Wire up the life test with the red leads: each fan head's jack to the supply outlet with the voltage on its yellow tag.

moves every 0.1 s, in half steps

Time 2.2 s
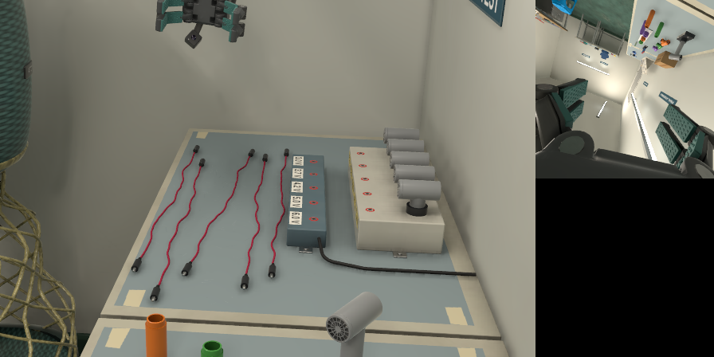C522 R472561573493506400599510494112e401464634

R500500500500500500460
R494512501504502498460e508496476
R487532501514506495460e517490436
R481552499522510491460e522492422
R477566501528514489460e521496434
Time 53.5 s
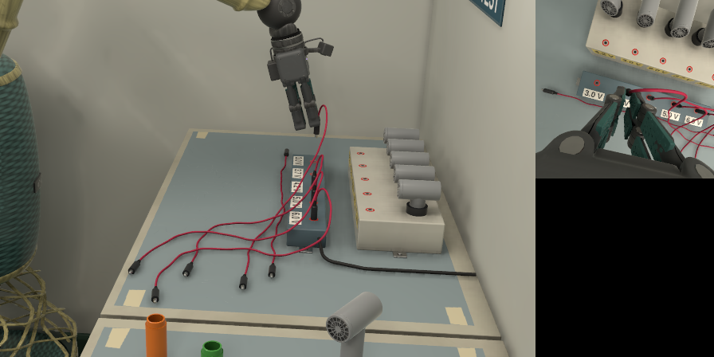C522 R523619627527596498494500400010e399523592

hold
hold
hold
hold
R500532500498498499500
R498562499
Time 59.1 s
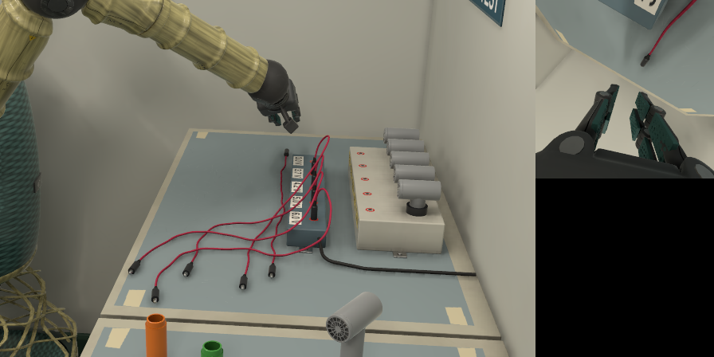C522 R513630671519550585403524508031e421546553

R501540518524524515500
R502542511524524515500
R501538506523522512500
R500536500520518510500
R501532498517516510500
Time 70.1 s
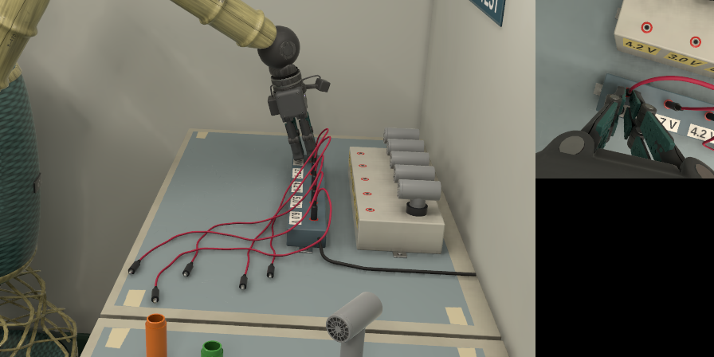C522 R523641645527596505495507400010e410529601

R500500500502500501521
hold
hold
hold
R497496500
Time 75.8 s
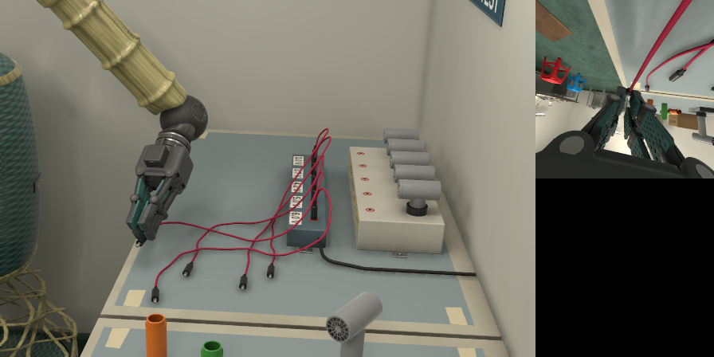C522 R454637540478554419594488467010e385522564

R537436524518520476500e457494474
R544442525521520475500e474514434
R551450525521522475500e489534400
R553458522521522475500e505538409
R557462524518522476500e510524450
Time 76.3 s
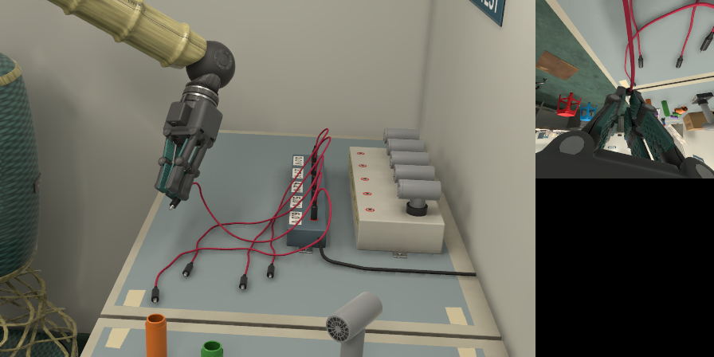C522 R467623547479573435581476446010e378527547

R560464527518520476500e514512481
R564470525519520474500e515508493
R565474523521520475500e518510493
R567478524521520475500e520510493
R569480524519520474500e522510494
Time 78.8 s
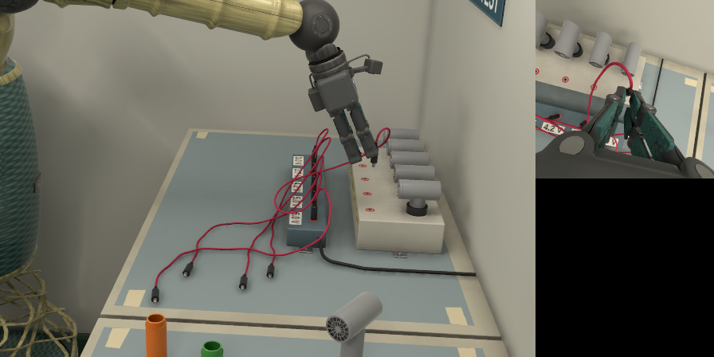C522 R544613569540591498494500400010e406540543

hold
hold
hold
hold
hold
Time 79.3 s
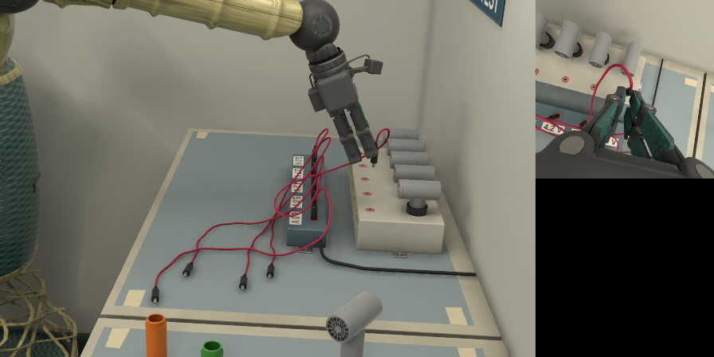C522 R544614569540591498494500400010e406541543

hold
hold
hold
hold
hold
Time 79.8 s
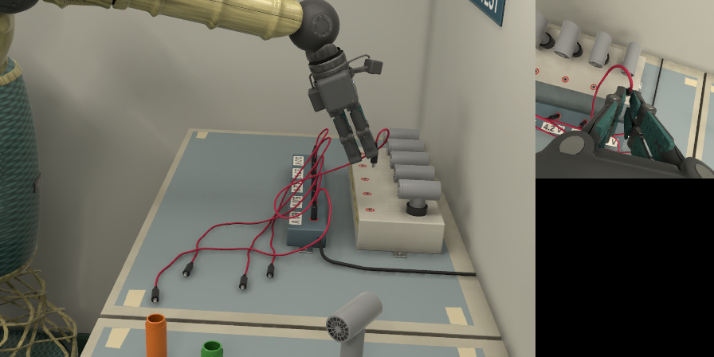C522 R544614569540591498494500400010e406541543

hold
hold
hold
hold
R500536503503500500500
R501570506
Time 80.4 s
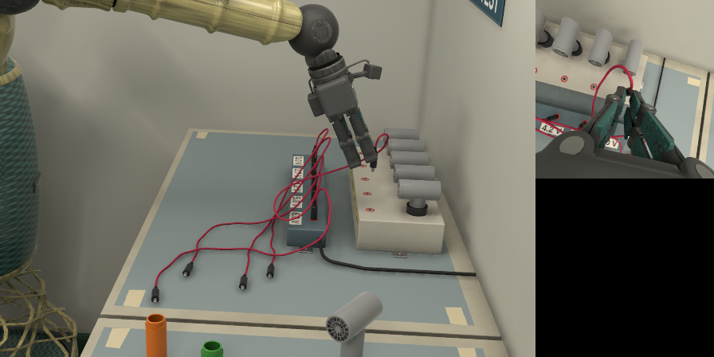C522 R544618569540591498494501400010e406541543

R502582504e518518489
R501568506500498500500e517516490
R498550503
R499536502
R499524502
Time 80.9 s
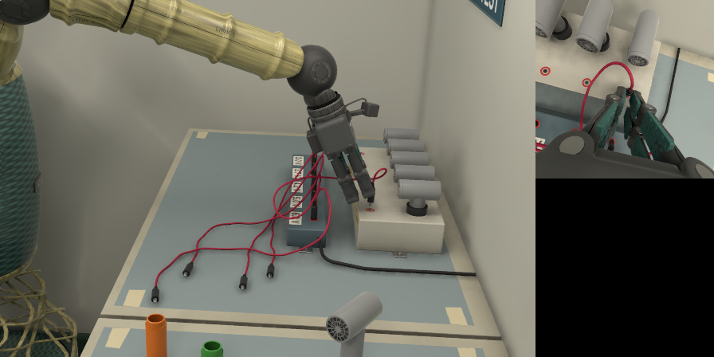C522 R544633570541591499495501400010e410544541

R499520502
R499520502
R500524500
R500530500
R500536500
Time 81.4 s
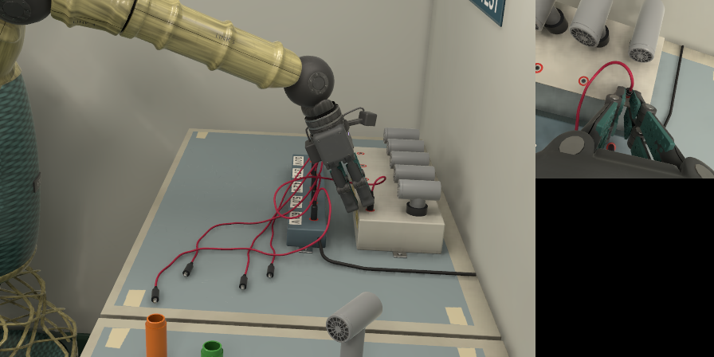C522 R544637570543590499495501400010e411544542

R500530500
R500528500
R500514500
R500502500501500508500
R500500500
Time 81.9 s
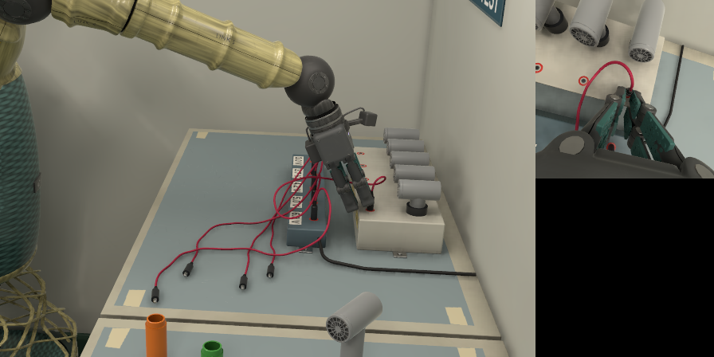C522 R544637570541591499495501400010e411544542

hold
hold
R499500502500500500521
hold
hold
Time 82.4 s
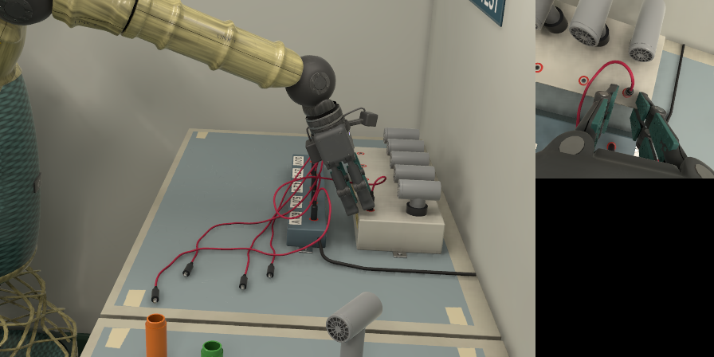C522 R544637570541591499495501400031e411544542

hold
R496490499498498503500
R487474498491492508500e494500495
R472458494485484514500e488494496
R459450488481480519500
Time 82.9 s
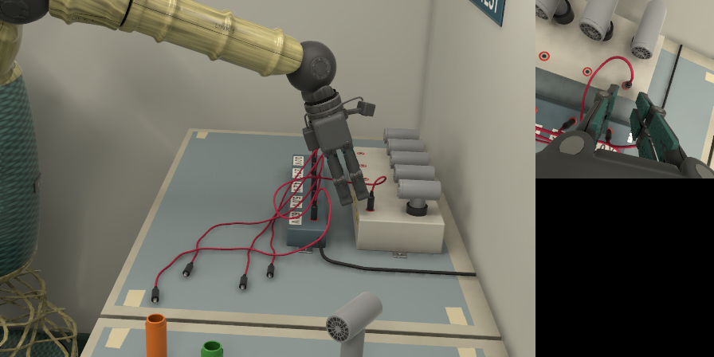C522 R540631569534594495503494400031e409544541

R451448482479478519500
R445454477477476521500
R443462470476476522500
R442470465476478522500
R441478462476478522500e474488498
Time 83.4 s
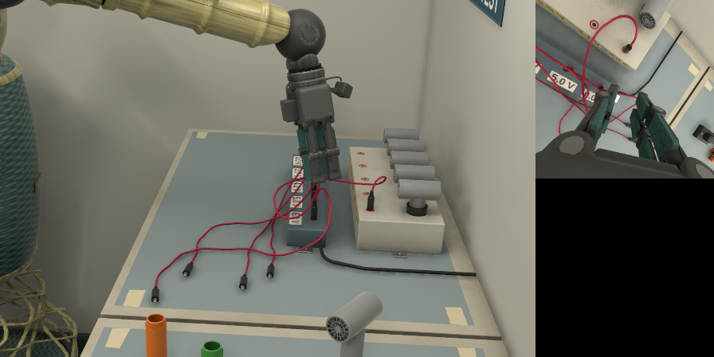C522 R525620561519596481527477406031e402539542

R440482461476476522500e474490495
R441488459476476522500e472488497
R441490459476476522500e473486500
R442494457476476522500e474486501
R443498456476478522500e474486501
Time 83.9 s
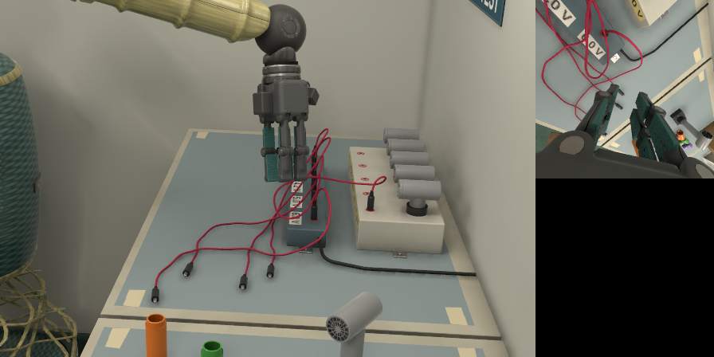C522 R510618550506593464552467421031e394536541

R444500459476478522500e474488501
R444502459476476522500e472488501
R445504457475476521500e472488501
R445504457475478521500
R445506457477478521500
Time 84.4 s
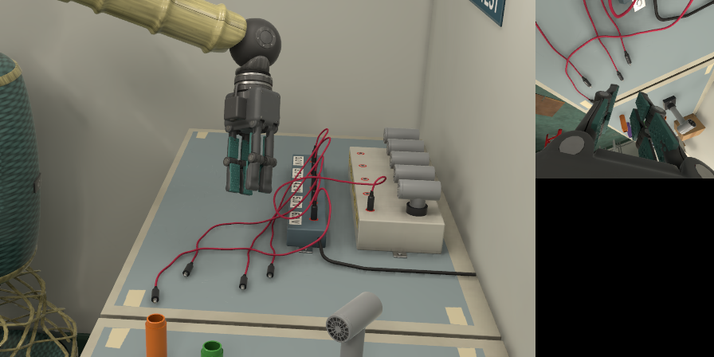C522 R495619539498584445573464442031e387533541

R446508458477476521500
R446512458476476522500e471490499
R445514460476478522500e474492498
R453514466479480519500e476492499
R463512473484484515500e483502485
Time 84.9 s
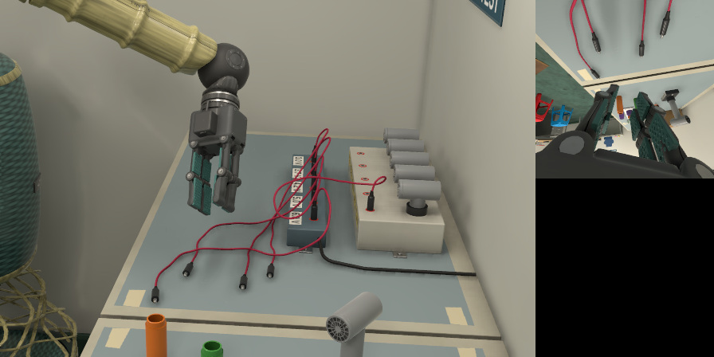C522 R481622528497571430589470466031e379530540

R473510480488488513500e490534433
R475510479489490512500e493562395
R469518472486486512500e492578382
R458522469481482516500e488592377
R452530467479478519500e488598385
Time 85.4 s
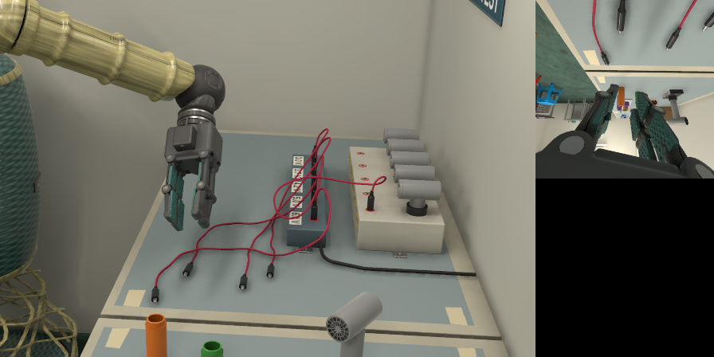C522 R472626522499561420596478482031e375546515

R454538464477478521500e489598400
R460546470475478521500e494580426
R465554477475478521500e500546460
R475554484477478521500e506502499
R485548494483482517500e516466532
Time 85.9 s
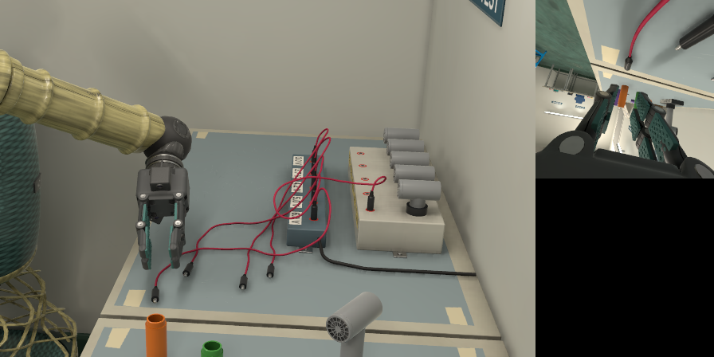C522 R463639515507544410600496506031e373562500

R493534500487488511500e520456544
R499518502e514466535
R500508500e505480521
R500502500502500501500
R499500502
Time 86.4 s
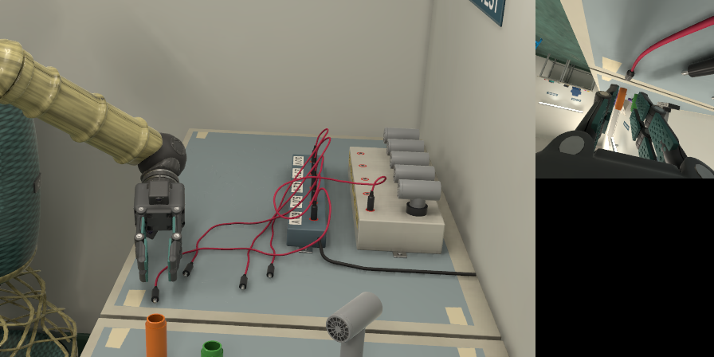C522 R463643515509540409600500510031e377554508

hold
hold
hold
R496512502e507484518
R492526504500498500500e515472533
R494528505e517482525
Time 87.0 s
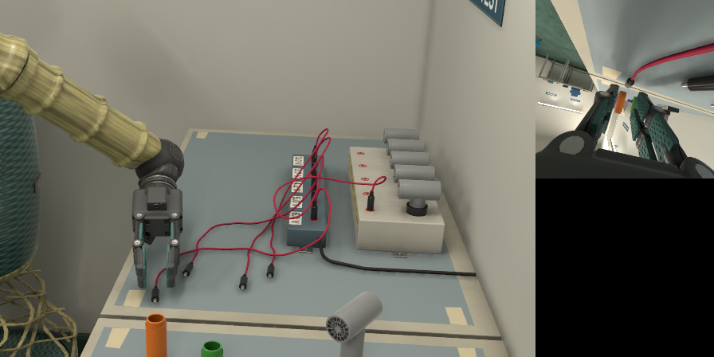C522 R462647515510540409599500511031e378551511

R496524502
R498518499
R500510500
hold
hold
hold
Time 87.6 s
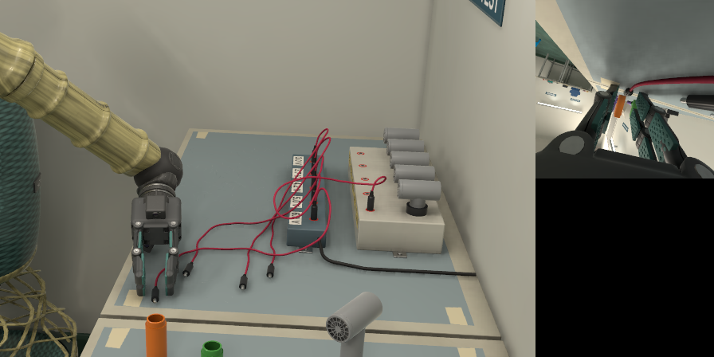C522 R461650515510540409599500511031e381551512

R502504501502500501490
R502504501502500501490
R499504502500500500490
R497504500500500500478
hold
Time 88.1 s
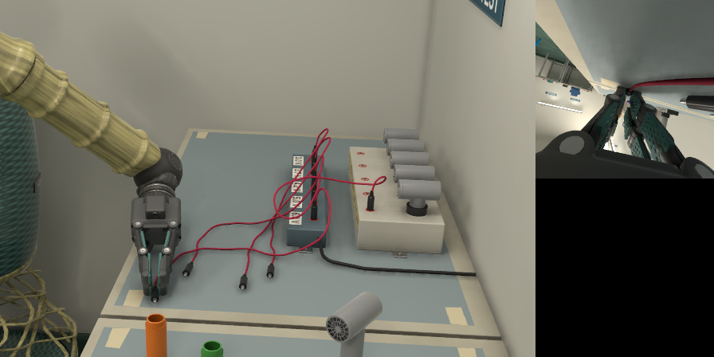C522 R461650515510540409599500511010e381551512

hold
hold
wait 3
R501482508508506496500
R503460517514512488500e470498490
R508436530517518483500e467496491
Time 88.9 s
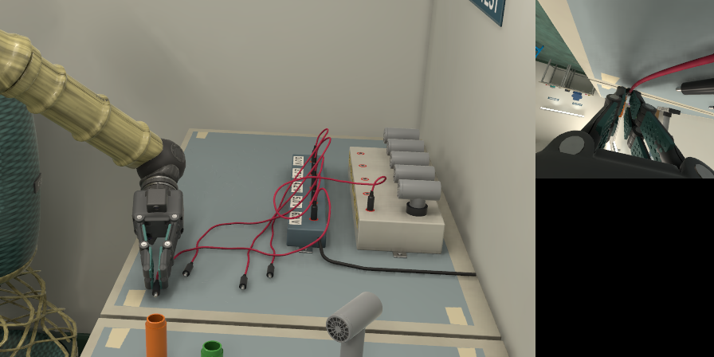C522 R462648516508543410600498508010e378551512

R515428541521522481500e478512479
R524432548521524481500e495514484
R528440550523524479500e509502502
R536446556521524478500e520490517
R539450561521524478500e527486525
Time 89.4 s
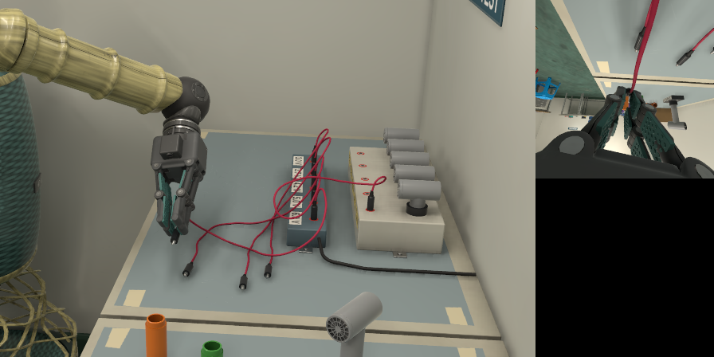C522 R468629529499560420596478483010e377551511

R545460560523522479500e530488527
R545466560523522479500e533488526
R547468562523524479500e534488528
R550470564523524479500e534490528
R553476563523522479500e534494528
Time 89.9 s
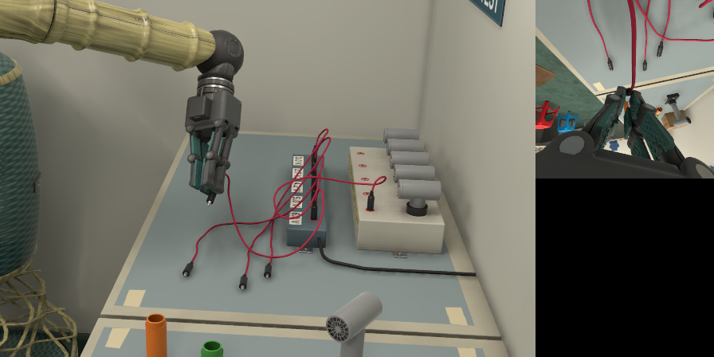C522 R481620546497576435584467457010e386548518

R553478563523522479500e533494526
R553480563523522479500e533494526
R553482563523524479500e533494526
R554486565524524478500e532498524
R557488564524524478500e532498524
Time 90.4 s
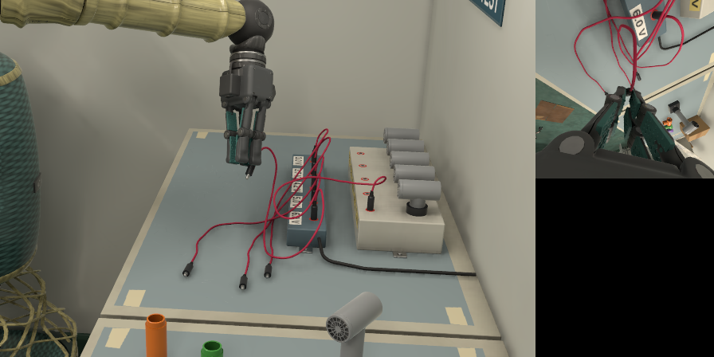C522 R495614563500588452565464433010e395546526

R555488563522522477500e531500525
R557488564522522477500e529500524
R557490564523522479500e531502525
R559492565523524479500e531500525
R560494564524524478500e529502524
